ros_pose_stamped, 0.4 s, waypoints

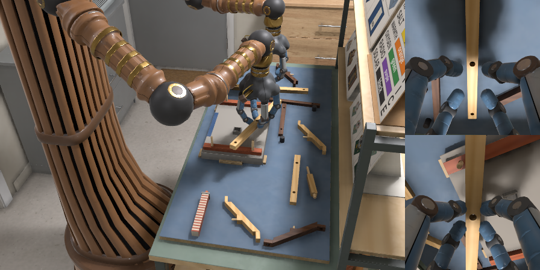R 610 -64 132, -1 -1 -100, -41 91 -1, 30, tips 0 -24 179, 25 2 178, 1 25 178, -24 -2 178. L 615 309 93, 0 0 -100, -73 68 0, 45, tips 0 32 179, 33 0 179, 0 -33 179, -33 0 179. Base. Camera 759 -1334 1052, -21 76 -61, 97 22 -5
right_pose: {position: {x: 0.6097, y: -0.0635, z: 0.1321}, orientation: {x: 0.212, y: -0.977, z: 0.004, w: 0.005}}
right_gripper: {position: 0.0296}
right_thumb: {thumb_x: 0.0000, thumb_y: -0.0241, thumb_z: 0.1788}
right_index: {index_x: 0.0250, index_y: 0.0024, index_z: 0.1785}
right_middle: {middle_x: 0.0013, middle_y: 0.0251, middle_z: 0.1785}
right_ring: {ring_x: -0.0240, ring_y: -0.0018, ring_z: 0.1781}
left_pose: {position: {x: 0.6147, y: 0.3086, z: 0.0934}, orientation: {x: -0.400, y: 0.917, z: -0.002, w: 0.002}}
left_gripper: {position: 0.0452}
left_thumb: {thumb_x: 0.0000, thumb_y: 0.0323, thumb_z: 0.1790}
left_index: {index_x: 0.0328, index_y: -0.0001, index_z: 0.1791}
left_middle: {middle_x: 0.0000, middle_y: -0.0325, middle_z: 0.1792}
left_ring: {ring_x: -0.0325, ring_y: 0.0001, ring_z: 0.1787}
base: {forward: 0.0000, left: 0.0000, turn_left: 0.000}

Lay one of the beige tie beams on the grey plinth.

right_pose: {position: {x: 0.6234, y: 0.0051, z: 0.1297}, orientation: {x: 0.380, y: -0.925, z: 0.005, w: 0.000}}
right_gripper: {position: 0.0148}
right_thumb: {thumb_x: 0.0000, thumb_y: -0.0175, thumb_z: 0.1758}
right_index: {index_x: 0.0155, index_y: -0.0039, index_z: 0.1739}
right_middle: {middle_x: -0.0026, middle_y: 0.0162, middle_z: 0.1745}
right_ring: {ring_x: -0.0185, ring_y: 0.0031, ring_z: 0.1753}
left_pose: {position: {x: 0.6149, y: 0.3096, z: 0.0929}, orientation: {x: -0.400, y: 0.917, z: -0.002, w: 0.002}}
left_gripper: {position: 0.0451}
left_thumb: {thumb_x: 0.0000, thumb_y: 0.0327, thumb_z: 0.1787}
left_index: {index_x: 0.0333, index_y: -0.0001, index_z: 0.1792}
left_middle: {middle_x: 0.0003, middle_y: -0.0333, middle_z: 0.1792}
left_ring: {ring_x: -0.0333, ring_y: 0.0004, ring_z: 0.1789}
